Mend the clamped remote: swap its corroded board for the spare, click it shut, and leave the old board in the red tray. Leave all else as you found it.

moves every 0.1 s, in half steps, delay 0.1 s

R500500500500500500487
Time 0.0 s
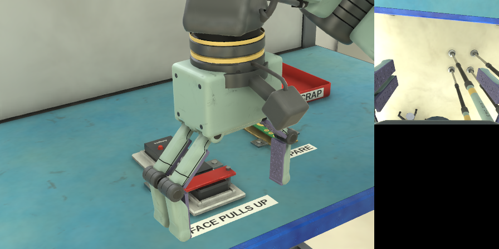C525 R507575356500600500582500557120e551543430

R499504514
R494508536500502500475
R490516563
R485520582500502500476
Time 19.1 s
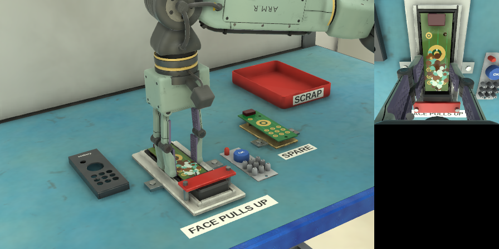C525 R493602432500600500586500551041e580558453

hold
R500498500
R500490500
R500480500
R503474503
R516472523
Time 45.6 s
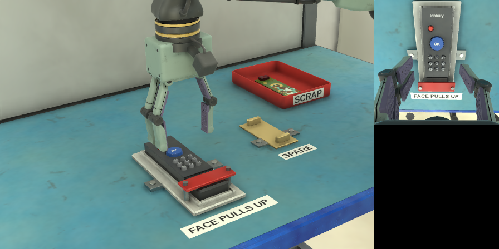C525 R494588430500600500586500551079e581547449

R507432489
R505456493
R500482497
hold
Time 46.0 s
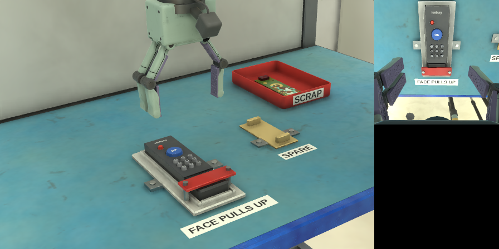C525 R496576428499600500586501551100e581541445

hold
hold
hold
hold
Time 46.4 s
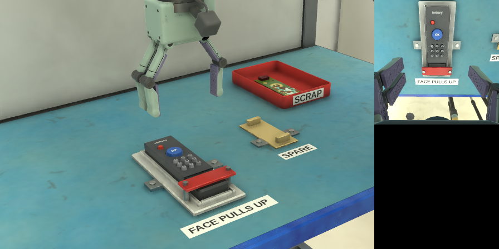C525 R495576428500600500586500551100e581541445

hold
hold
hold
hold
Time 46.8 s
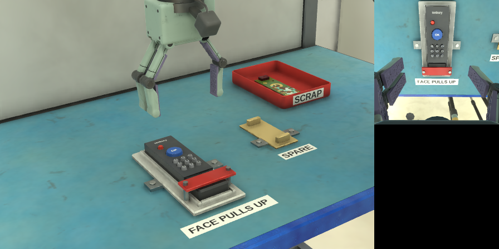C525 R495576428500600500586500551100e581541445

done
